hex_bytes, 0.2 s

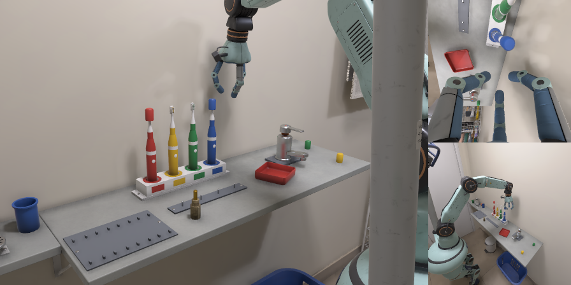R 52 204 1124, -9 98 15, -37 -17 91, 37, tips 0 -27 147, 23 13 146, -23 14 147. Base. Camera 466, 0 31 95, 100 -1 0

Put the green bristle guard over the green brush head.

5DB87C8837D77D084EBD0800800800800800800800800800800800800
